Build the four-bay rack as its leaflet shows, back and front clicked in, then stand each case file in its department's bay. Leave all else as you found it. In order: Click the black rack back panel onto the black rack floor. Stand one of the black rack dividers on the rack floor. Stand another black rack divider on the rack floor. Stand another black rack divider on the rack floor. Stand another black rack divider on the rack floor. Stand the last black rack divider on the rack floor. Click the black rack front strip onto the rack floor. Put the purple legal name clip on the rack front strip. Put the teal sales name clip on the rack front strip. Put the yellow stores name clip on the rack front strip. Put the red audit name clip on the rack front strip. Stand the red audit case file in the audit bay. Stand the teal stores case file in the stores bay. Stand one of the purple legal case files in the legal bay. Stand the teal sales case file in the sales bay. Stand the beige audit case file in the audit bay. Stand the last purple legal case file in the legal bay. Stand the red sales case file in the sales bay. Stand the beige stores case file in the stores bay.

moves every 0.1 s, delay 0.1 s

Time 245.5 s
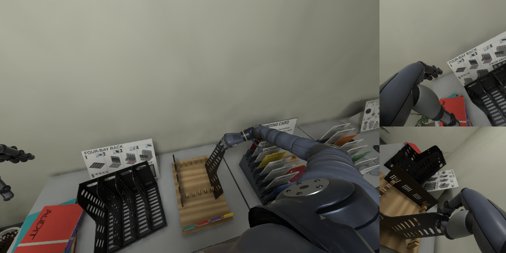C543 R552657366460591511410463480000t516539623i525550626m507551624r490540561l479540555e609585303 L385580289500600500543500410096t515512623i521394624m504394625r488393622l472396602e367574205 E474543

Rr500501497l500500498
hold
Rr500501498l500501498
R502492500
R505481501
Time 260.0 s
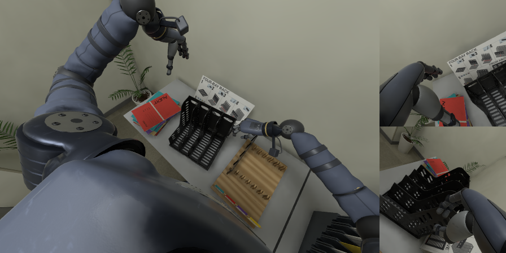C560 R566646318493599513414488549021t515529624i524565625m507566625r490540566l478540559e615593228 L489574362500600500447500415096t515512623i521394624m504394625r488393622l472396602e409568331 E531560

R542542502493510503500
R543543502494510503500
R540541501495509502500
R536538501495508502500
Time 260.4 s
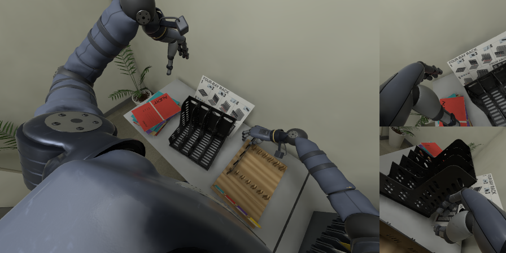C560 R584665318490599504423489563021t515529624i524565625m507566625r490540566l478540559e612597228 L489574362500600500447500415096t515512623i521394624m504394625r488393622l472396602e409568331 E531560

R526533501496506501500e490506514
R514529501498504500500e490505512
R506519500
hold
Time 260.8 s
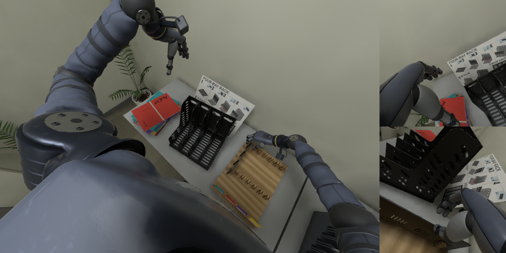C560 R594678318488599500428491569022t515529624i524565625m507566625r490540566l478540559e607601233 L489574362500600500448500415096t515512623i521394624m504394625r488393622l472396602e409568331 E531560

R500500500
R500499500500500500500
R500500500
hold
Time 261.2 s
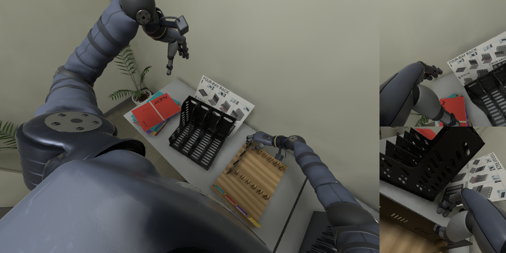C560 R594679318488599500428491569022t515529624i524565625m507566625r490540566l478540559e606601234 L490574362500600500447500415096t515512623i521394624m504394625r488393622l472396602e409568331 E531560

R499505500
R499511500
R500515500
R500516500
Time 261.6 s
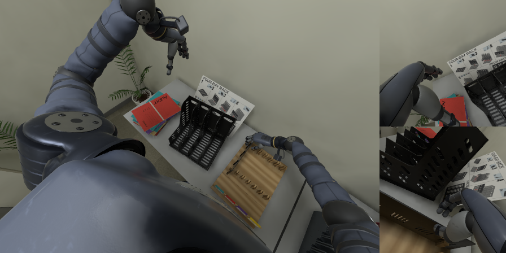C560 R594682318488599500428491569022t515529624i524565625m507566625r490540566l478540559e605602235 L489574362500600500447500415096t515512623i521394624m504394625r488393622l472396602e409568331 E531560

R499516500
R500515500
R500511500
hold
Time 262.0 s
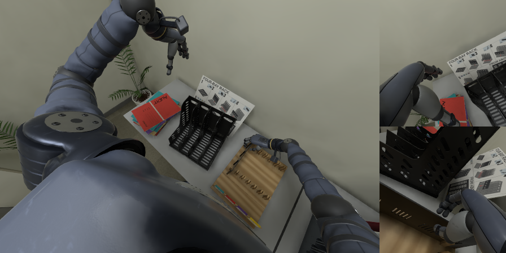C560 R594689318488599500428491569022t515529624i524565625m507566625r490540566l478540559e600604239 L489574362500600500448500415096t515512623i521394624m504394625r488393622l472396602e409568331 E531560

hold
Rt500502500i500498500m500499500
Rt500505500i500495500m500496500
Ri500495500
Rt500504500i500494500m500496500
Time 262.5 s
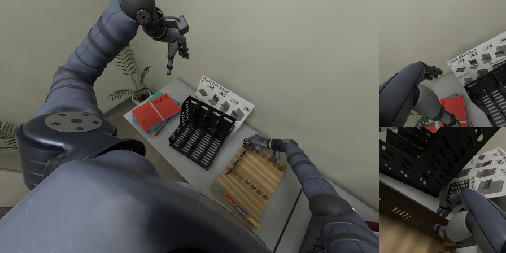C560 R594689319488599500428491569018t515530624i524563626m507565625r490540566l478540559e599604240 L489574362500600500447500415096t515512623i521394624m504394625r488393622l472396602e409568331 E531560

Rt500504500i500494500m500496500
Ri500494500m500496500
Rt500504500i500494499m500496500
R500500500500500501500t500499500i500494499m500496500
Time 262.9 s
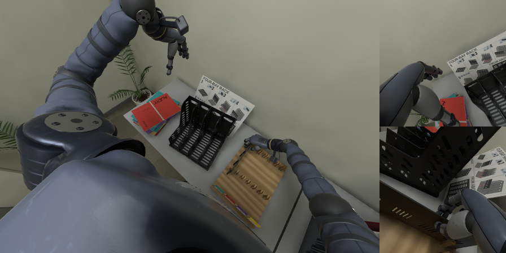C560 R594690319488599500428491569008t515535624i524556626m507559625r490540566l478540559e599604240 L489574362500600500447500415096t515512623i521394624m504394625r488393622l472396602e409568331 E531560

R500500500i500496500m500496500
Rm500495500
Ri499501500m500495500
Rt500503500i499498500m499500500
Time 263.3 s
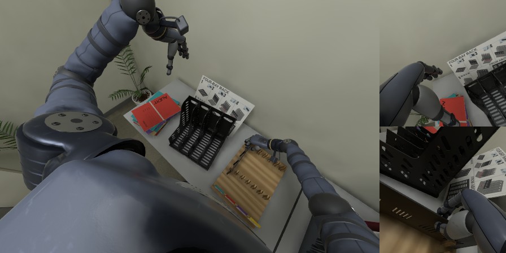C560 R594690319487599500428490569004t515534624i524551626m507555625r490540566l478540559e599604240 L489574362500600500447500415096t515512623i521394624m504394625r488393622l472396602e409568331 E531560

Rt501516495i498492497m499495497r500500498l501500499
Rt503528489i496486494m499490494r500500497l501500497
Rt504532484i495482491m499486492
Rt504532484i495484492m499489494r500500497
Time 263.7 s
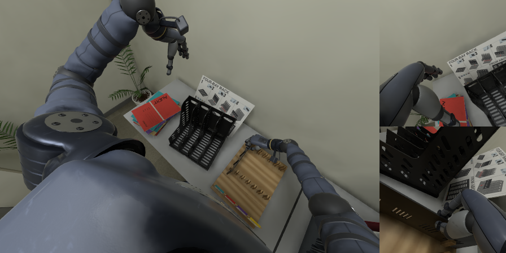C560 R594690319487599500428490569000t515537624i524549625m506550623r490540565l479540558e599604240 L489574362500600500447500415096t515512623i521394624m504394625r488393622l472396602e409568331 E531560

Rt505533484i496484492r500500497l500500498
Ri496482492m500488494l500500498
Ri494483492r500500497l500501498
hold
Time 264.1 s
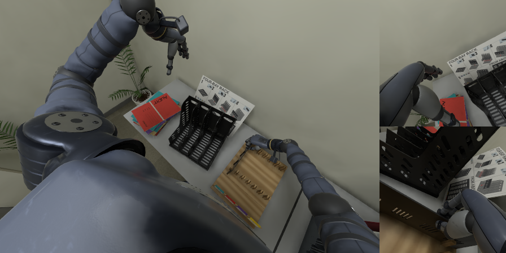C560 R594690318487599500428490569000t515538624i524549625m504550624r490540561l479540555e599604240 L489574362500600500447500415096t515512623i521394624m504394625r488393622l472396602e409568331 E531560

Rm502489493r500501497l500501498
R500499500
R500491500
R500481500i493483492r500501498l500501498
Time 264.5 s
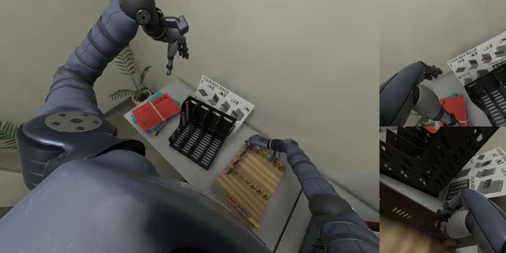C560 R594689319487599500428490569000t516537624i525549625m507550624r490541558l478541553e599604240 L489574362500600500447500415096t515512623i521394624m504394625r488393622l472396602e409568331 E531560

R500474500
R499471499
R498470499t503532484m497489494r499501499e518489487
R495470499e517488489
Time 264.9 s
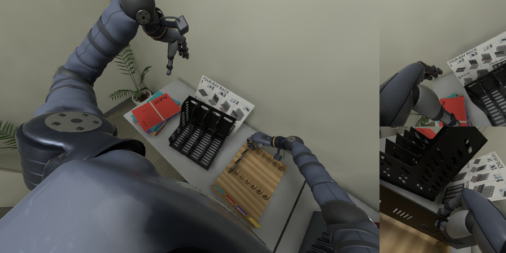C560 R594679319487599501428490569000t516538624i523550625m508550624r490542556l478542551e605602234 L489574362500600500447500415096t515512623i521394624m504394625r488393622l472396602e409568331 E531560

R489466497499500501500e516488488
R483460495498500502500e516487487
R479456494498500503500e515486488
R478454494498500503500e514485491
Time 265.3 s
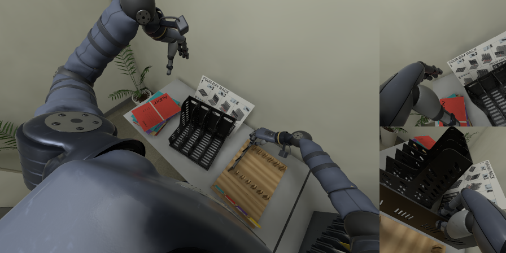C560 R589664317486599499428491569000t514538624i523550625m502550624r490542556l478542551e613596228 L489574362500600500447500415096t515512623i521394624m504394625r488393622l472396602e409568331 E531560

R477457495e512486493
R477463496499502501500i495482491m503488493r500501500e509489495
R474464499499505500500e508489497
R469462500500507499500e507488500
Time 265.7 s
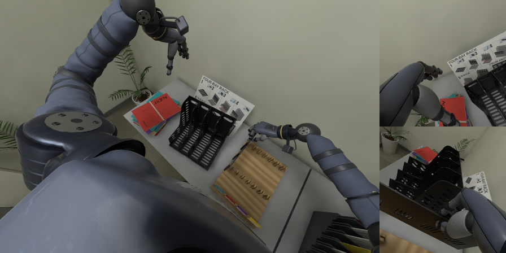C560 R579646315484599498429490570000t514538624i523549625m503550624r490542556l478542551e618591224 L489574362500600500447500415096t515512623i521394624m504394625r488393622l472396602e409568331 E531560

R466459500500508499500
R465459500500509499500
R465459500500509499500
R466459501500508499500
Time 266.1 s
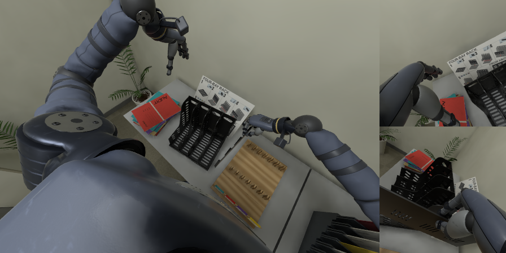C560 R565629315486599500438492578000t515538624i524549625m505550624r490543556l478542551e621586226 L489574362500600500447500415096t515512623i521394624m504394625r488393622l472396602e409568331 E531560

R466459501500508499500
R466459500500509499500
R465458500500509499500
R465459500500508499500
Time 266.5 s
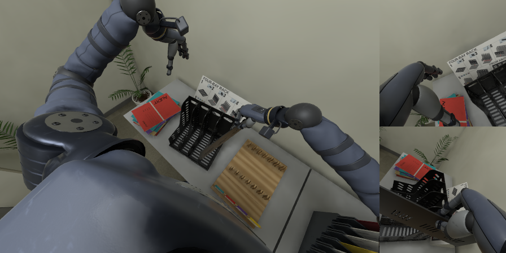C560 R550611316489599502448492585000t515538624i524549625m505550624r490543556l478542551e619582235 L489574362500600500447500415096t515512623i521394624m504394625r488393622l472396602e409568331 E531560

R464461500500509498500
R462464500500511498500
R462480499500514499500
R464502497500516499500
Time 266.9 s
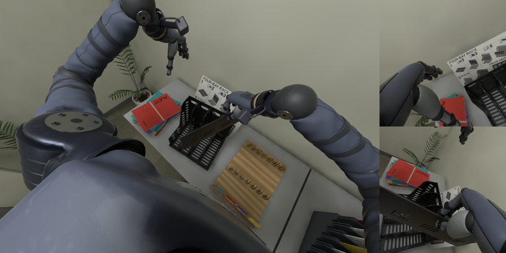C560 R534594316492600504461493592000t515538624i524549625m505550624r490543556l478542551e612577253 L489574362500600500448500415096t515512623i521394624m504394625r488393622l472396602e409568331 E531560

R470523495501518500500
R476538493501518501500
R479546493501518501500e474529504
R479548494501518501500e472529502
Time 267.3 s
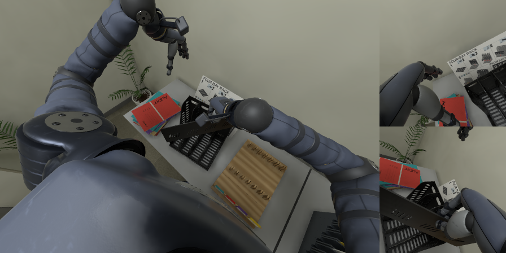C560 R521602314494600507486492599000t515538624i524549625m505550624r490543556l478542551e600583262 L490574362500600500447500415096t515512623i521394624m504394625r488393622l472396602e409568331 E531560

R479548494501518501500e470531499
R479548494501518500500e467531497
R478548494501518500500e465530495
R478547493502518501500e464528493
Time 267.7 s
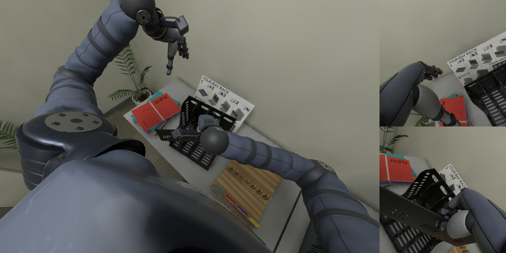C560 R512623312495599510514491599000t515538624i524549625m505550624r490543556l478542551e587596262 L489574362500600500448500415096t515512623i521394624m504394625r488393622l472396602e409568331 E531560

R479547493502518501500e462530487
R480548494502518500500e456537475
R483547492501517500500e456540464
R489544489501516500500e460536457
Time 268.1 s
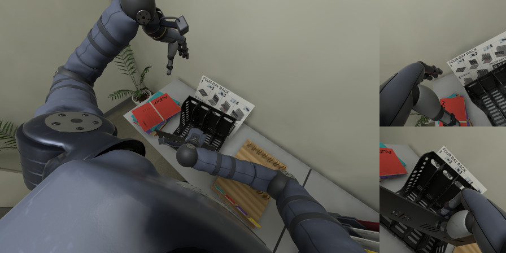C560 R502645310498599513541489591000t515538624i524549625m505550624r490543556l478542551e570611255 L489574362500600500447500415096t515512623i521394624m504394625r488393622l472396602e409568331 E531560

R500534487501511500500e476526460
R512522486501505500500e498514470
R514510490
R507503496500501501500
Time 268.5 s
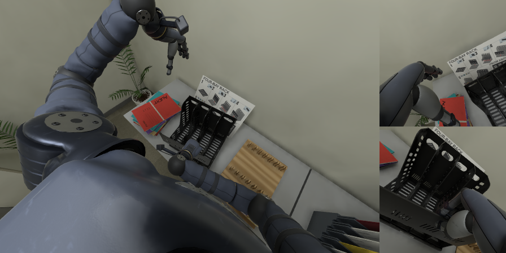C560 R502660305500599514555488583000t515538624i524549625m505550624r490543556l478542551e560622239 L490574362500600500447500415096t515512623i521394624m504394625r488393622l472396602e410568331 E531560

hold
R499500501500500500500
R499499500
R500500500
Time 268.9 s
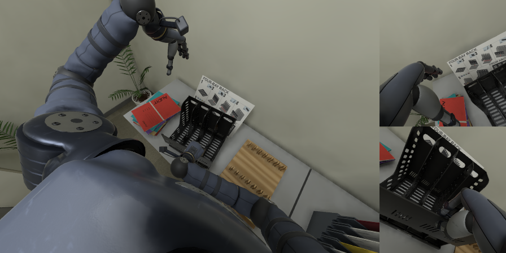C560 R503661304500599514556488582000t515538624i524549625m505550624r490543556l478542551e560622238 L489574362500600500448500415096t515512623i521394624m504394625r488393622l472396602e409568331 E531560

R501501500500501500500
R502502500500502501500
R501502501500502501500
R500502501500502501500
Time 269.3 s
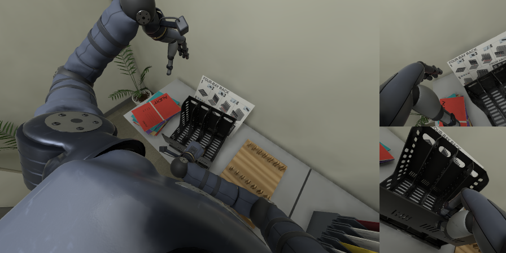C560 R503661304500599514557489581000t515538624i524549625m505550624r490543556l478542551e560623238 L489574362500600500447500415096t515512623i521394624m504394625r488393622l472396602e409568331 E531560

R499501500
R500502500500501501500
R501502500500502501500
R501501500
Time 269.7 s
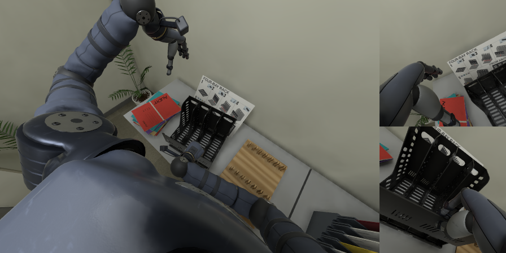C560 R503662304499599514559489580000t515538624i524549625m505550624r490543556l478542551e560623237 L490574362500600500447500415096t515512623i521394624m504394625r488393622l472396602e409568331 E531560

hold
hold
R501501502
R503503504500500501500
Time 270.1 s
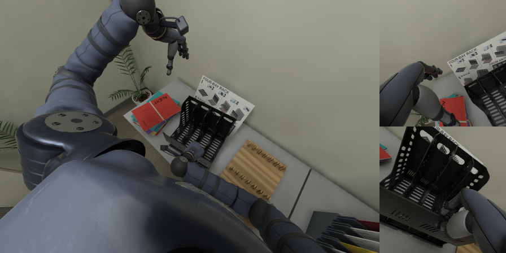C560 R503663304499599514560490579000t515538624i524549625m505550624r490543556l478542551e559623237 L489574362500600500447500415096t515512623i521394624m504394625r488393622l472396602e409568331 E531560

R504504505
R504504504
R503502503
R501500501
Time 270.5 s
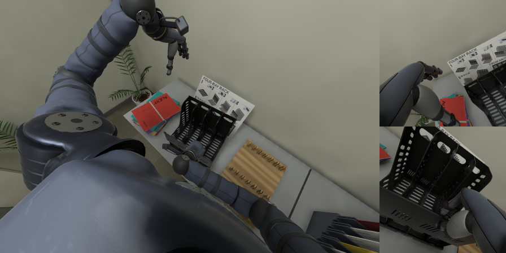C560 R505665306498599514560490579000t515538624i524549625m505550624r490543556l478542551e560623237 L489574362500600500447500415096t515512623i521394624m504394625r488393622l472396602e409568331 E531560

hold
hold
R500501499
R500503499
R500505499
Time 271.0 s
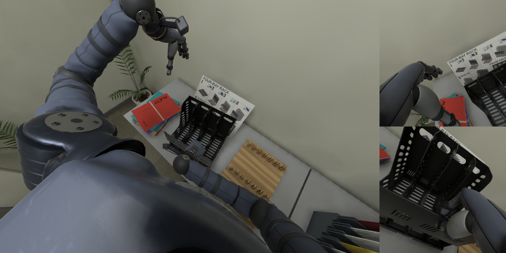C560 R505665307498599514560490579000t515538624i524549625m505550624r490543556l478542551e560623237 L489574362500600500447500415096t515512623i521394624m504394625r488393622l472396602e409568331 E531560

R500505500
R500505500
R500505500
R500506499
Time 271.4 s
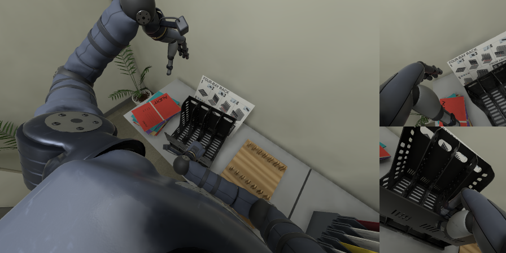C560 R505667307498599514560490579000t515538624i524549625m505550624r490543556l478542551e560623237 L489574362500600500447500415096t515512623i521394624m504394625r488393622l472396602e409568331 E531560

R500505499
R500503500
hold
hold
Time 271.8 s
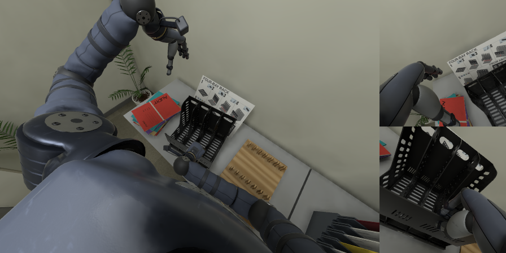C560 R505669306498599514560490579000t515538624i524549625m505550624r490543556l478542551e560623236 L489574362500600500447500415096t515512623i521394624m504394625r488393622l472396602e409568331 E531560

R500510500501500501500e501500501
R500521501e500501500
R501527501e497501498
R500528501500500501500e495501497
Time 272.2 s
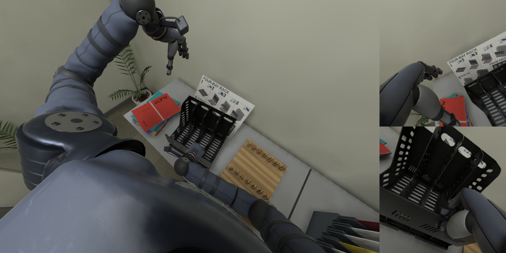C560 R505674307497599515560490579000t515538624i524549625m505550624r490543556l478542551e560623236 L489574362500600500448500415096t515512623i521394624m504394625r488393622l472396602e409568331 E531560

R501526501e495501497
R501522501e495501498
R500513500e497501499
Re499501500
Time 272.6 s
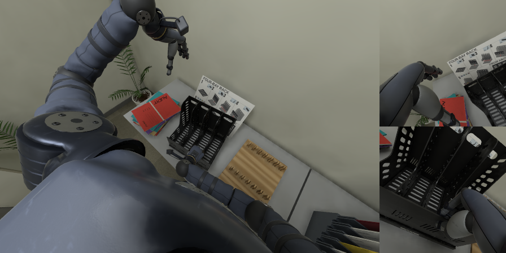C560 R505686307497599515560490579000t515538624i524549625m505550624r490543556l478542551e557624235 L489574362500600500447500415096t515512623i521394624m504394625r488393622l472396602e409568331 E531560

hold
hold
R500500500i494481491m500487492
R500503500
R499505500
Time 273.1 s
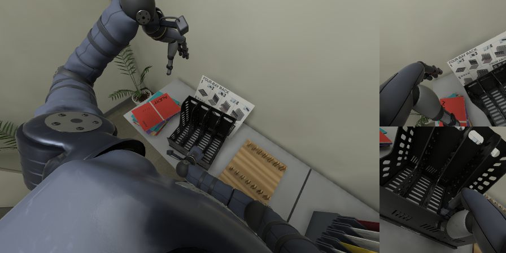C560 R505687307497599515560490579000t515538624i524549625m505550624r490543556l478542551e557624235 L489574362500600500448500415096t515512623i521394624m504394625r488393622l472396602e409568331 E531560

R500505500
R499504500
hold
hold
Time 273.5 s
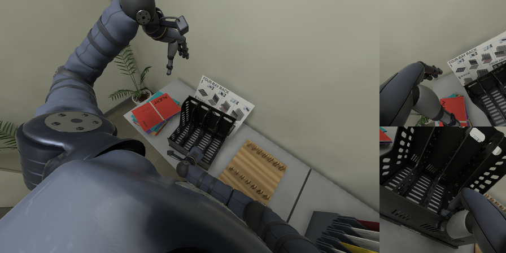C560 R505689307497599515560490579000t514538624i523549625m505550624r490543556l478542551e556624235 L489574362500600500447500415096t515512623i521394624m504394625r488393622l472396602e409568331 E531560

hold
R499497501
R499494501
R500494501
hold
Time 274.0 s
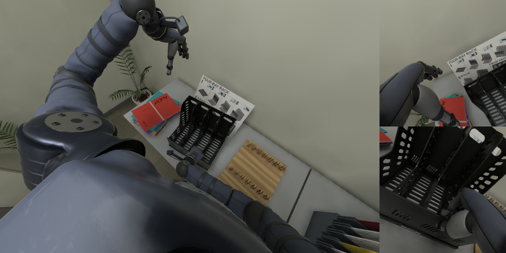C560 R505688307496599515560490579000t514538624i523549625m505550624r490543556l478542551e557624235 L489574362500600500447500415096t515512623i521394624m504394625r488393622l472396602e409568331 E531560

R500499499
R500500499
hold
hold
R500501500
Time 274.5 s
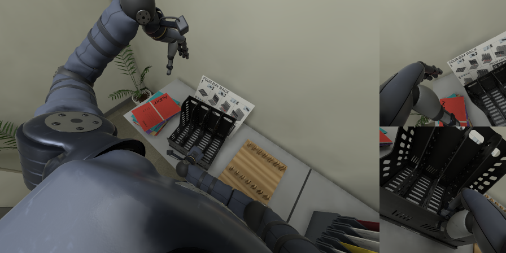C560 R505687307497599515560490579000t514538624i523549625m505550624r490543556l478542551e557624235 L489574362500600500447500415096t515512623i521394624m504394625r488393622l472396602e409568331 E531560

R500503500
R501505500
R501504500
hold
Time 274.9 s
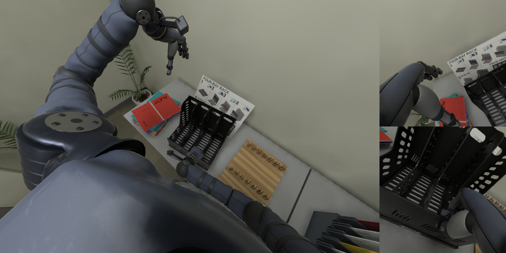C560 R505689307497599515560490579000t514538624i523549625m505550624r490543556l478542551e556624235 L489574362500600500447500415096t515512623i521394624m504394625r488393622l472396602e409568331 E531560

hold
R500500499t506535482i494481490m500485491
R500502499t507542475i493477487m499482487
R500504499t507543474i493476486m499481487
R499504498i492476486m498482488
